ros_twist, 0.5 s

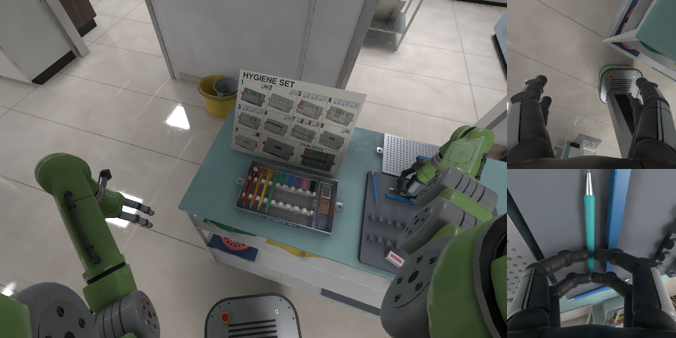R 437 -561 885, -10 31 -95, -88 42 23, 4, tips 18 -11 131, 18 10 131, -18 6 130, -18 -6 129. L 381 334 988, 0 0 -100, 0 -100 0, 126, tips 18 74 147, 18 -74 147, -18 -74 147, -18 74 147. Base. Head -6 57. Camera 102 -8 1639, 54 -5 -84, -10 -100 0

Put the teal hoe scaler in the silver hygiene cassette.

right_twist: {linear: {x: 0.011, y: 0.038, z: 0.091}, angular: {x: 0.00, y: -0.04, z: 0.15}}
right_gripper: {position: 0.000}
right_thumb: {thumb_x: 0.000, thumb_y: 0.000, thumb_z: 0.000}
right_index: {index_x: 0.000, index_y: 0.000, index_z: 0.000}
right_middle: {middle_x: 0.000, middle_y: 0.000, middle_z: 0.000}
right_ring: {ring_x: 0.000, ring_y: 0.000, ring_z: 0.000}
left_twist: {linear: {x: 0.000, y: -0.001, z: 0.000}, angular: {x: 0.00, y: 0.00, z: 0.00}}
left_gripper: {position: 0.126}
left_thumb: {thumb_x: 0.000, thumb_y: 0.000, thumb_z: 0.000}
left_index: {index_x: 0.000, index_y: 0.000, index_z: 0.000}
left_middle: {middle_x: 0.000, middle_y: 0.000, middle_z: 0.000}
left_ring: {ring_x: 0.000, ring_y: 0.000, ring_z: 0.000}
cmd_vel: {linear: {x: 0.000, y: 0.000}, angular: {z: 0.000}}
head: {pan: 0.00, tilt: 0.00}
